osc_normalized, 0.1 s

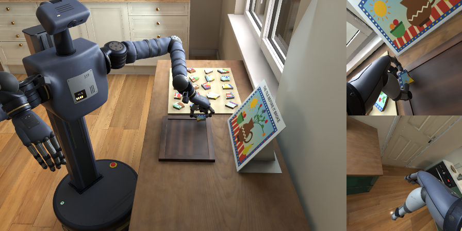R 420 -320 313, 0 0 -100, 100 0 0, 96, tips 15 -12 123, 21 106 124, 4 106 125, -13 107 122, -28 104 102. L 471 386 40, -1 0 -100, -75 -66 0, 24, tips 17 -20 107, 17 -74 108, 6 -45 63, -10 -43 56, -22 -42 51. Base. Camera 1071 -532 891, -51 60 -61, 77 64 -1

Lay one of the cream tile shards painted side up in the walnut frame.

[0.000, 0.000, 0.000, 0.000, 0.000, 0.000, -1.00, 0.000, 0.000, 0.000, 0.000, 0.000, 0.000, 0.000, 0.000, 0.000, 0.000, 0.000, 0.000, 0.000, 0.000, 0.000, -0.001, -0.006, -0.008, 0.000, 0.000, 0.000, 0.81, 0.000, 0.000, 0.000, 0.000, 0.000, 0.000, 0.000, 0.000, 0.000, 0.000, 0.000, 0.000, 0.000, 0.000, 0.000, 0.000, 0.000, 0.000]
